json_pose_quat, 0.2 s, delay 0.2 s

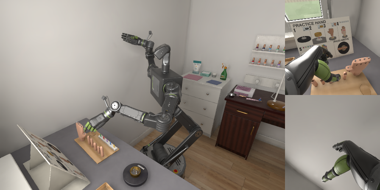R 275 -280 672, 88 39 27, 37 -92 13, 96, tips 15 -12 123, 21 106 124, 4 106 125, -13 107 122, -28 104 102. L 623 269 172, 42 -38 -83, -79 -60 -13, 44, tips 15 -7 125, 15 -87 126, 6 -44 74, -10 -40 66, -22 -39 60. Base. Camera 536 1161 789, -25 -87 -42, -96 27 1
{"right": {"position": [0.275, -0.280, 0.672], "rotation": [0.110, -0.582, -0.166, -0.788], "gripper": 0.096, "thumb": [0.015, -0.012, 0.123], "index": [0.021, 0.106, 0.124], "middle": [0.004, 0.106, 0.125], "ring": [-0.013, 0.107, 0.122], "little": [-0.028, 0.104, 0.102]}, "left": {"position": [0.623, 0.269, 0.172], "rotation": [0.072, 0.846, -0.444, 0.286], "gripper": 0.044, "thumb": [0.015, -0.007, 0.125], "index": [0.015, -0.087, 0.126], "middle": [0.006, -0.044, 0.074], "ring": [-0.010, -0.040, 0.066], "little": [-0.022, -0.039, 0.060]}, "base": [0.000, 0.000, 0.000]}

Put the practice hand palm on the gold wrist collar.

{"left": {"position": [0.675, 0.204, 0.184], "rotation": [0.144, 0.830, -0.471, 0.263], "ring": [-0.010, -0.040, 0.065], "little": [-0.021, -0.039, 0.059]}}
